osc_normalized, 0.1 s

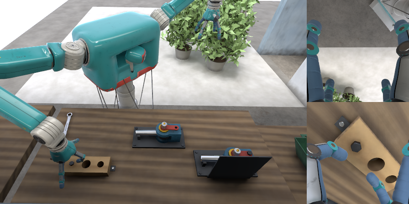R 312 -500 76, 0 1 -100, 68 74 1, 43, tips 0 -28 111, 94 0 110, 0 28 111, -96 0 109. L 309 372 349, 0 0 -100, 0 -100 0, 126, tips 0 73 123, 73 0 123, 0 -73 123, -73 0 123. Base. Camera 758 -487 727, -50 50 -70, 70 72 1

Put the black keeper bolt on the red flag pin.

[0.000, -0.004, -0.004, 0.001, 0.001, -0.007, 0.31, 0.000, 0.000, 0.000, 0.000, 0.000, 0.000, 0.000, 0.000, 0.000, 0.000, 0.000, 0.000, 0.000, 0.000, 0.000, 0.000, 0.000, 0.000, -1.00, 0.000, 0.000, 0.000, 0.000, 0.000, 0.000, 0.000, 0.000, 0.000, 0.000, 0.000, 0.000, 0.000, 0.000, 0.000]
